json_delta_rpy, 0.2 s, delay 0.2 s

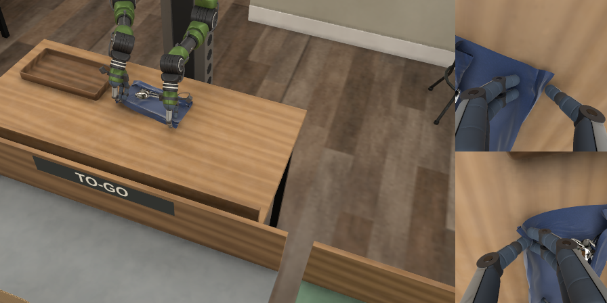R 593 37 45, -2 0 -100, -100 0 2, 0, tips 0 -8 146, 12 2 147, -12 3 147. L 599 266 17, -2 -1 -100, 96 28 -2, 38, tips 0 29 145, 12 -25 146, -12 -25 146. Base. Camera 1842 950 1347, -64 -23 -73, -37 93 4

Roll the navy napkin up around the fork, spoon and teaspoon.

{"left": {"position": {"x": -1.4, "y": 0.0, "z": 0.0}, "grip": 0.20, "thumb": {"thumb_x": 0.0, "thumb_y": -1.0, "thumb_z": 0.0}, "index": {"index_x": 0.0, "index_y": 2.9, "index_z": 0.0}, "middle": {"middle_x": 0.0, "middle_y": 2.2, "middle_z": 0.0}}}
